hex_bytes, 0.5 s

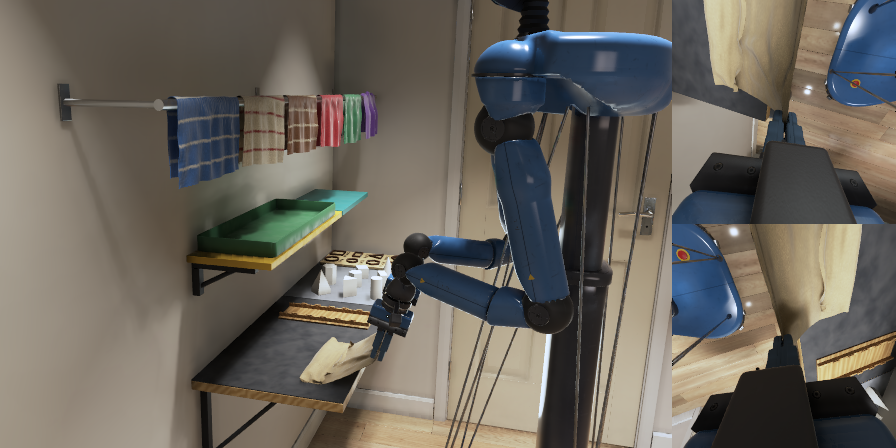R 162 614 1540, -27 96 8, -93 -28 26, 2. L 111 610 1323, -27 96 7, 93 28 -26, 7. Base. Camera 1468, 0 22 98, 100 -2 0

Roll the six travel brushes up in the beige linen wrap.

80593B71384C7F67FFFFF7FA6AF7007B07FA804EE8800800800
